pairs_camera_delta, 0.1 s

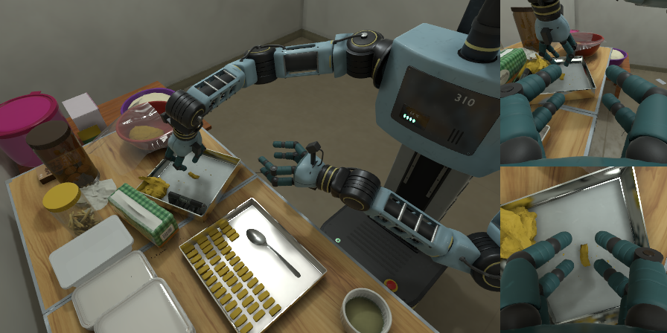R -186 -22 848, -19 48 85, 67 -57 47, 24, tips 18 -20 131, 19 20 131, -19 20 132, -19 -20 131. L 53 -21 728, -81 -32 49, 57 -62 54, 46, tips 19 31 131, 19 -31 131, -19 -30 131, -19 30 131. Camera 656, -6 -68 -73

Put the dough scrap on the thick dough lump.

R: position x=+0 y=+5 z=+6 thumb thumb_x=+0 thumb_y=+0 thumb_z=+0 index index_x=+0 index_y=+0 index_z=+0 middle middle_x=+0 middle_y=+0 middle_z=+0 ring ring_x=+0 ring_y=+0 ring_z=+0 | L: position x=+0 y=+0 z=+0 grip=-1 thumb thumb_x=+0 thumb_y=+0 thumb_z=+0 index index_x=+0 index_y=+0 index_z=+0 middle middle_x=+0 middle_y=+0 middle_z=+0 ring ring_x=+0 ring_y=-1 ring_z=+0
